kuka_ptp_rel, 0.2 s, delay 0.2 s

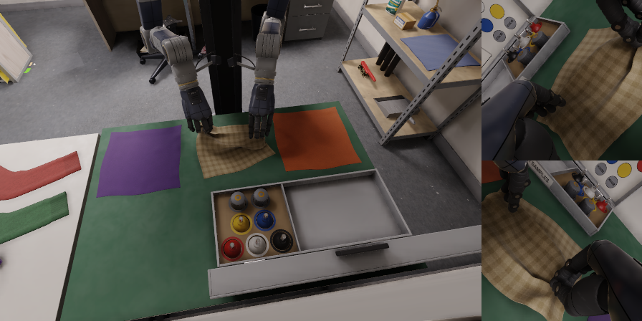R joints -43 -11 24 117 1 -69 5, 390 -107 54, 1 -1 -100, 96 28 1, 0, tips 20 52 120, 23 56 127, 8 51 126, -12 47 122, -28 49 109. L joints 31 -11 -51 112 -9 -66 -1, 396 58 45, 3 1 -100, -95 31 -2, 80, tips 12 1 123, 23 -94 128, 3 -94 126, -12 -94 121, -27 -95 107. Torso joints 598. Base. Camera 904 -60 638, -53 7 -84, 14 99 -1

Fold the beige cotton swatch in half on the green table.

L: PTP_REL {A1 0.04, A2 -0.14, A3 0.32, A4 -0.49, A5 0.15, A6 0.62, A7 -0.31}
L: GRIP(79.6)
L: SET_thumb({thumb_x 0.5, thumb_y -1.1, thumb_z 0.9})
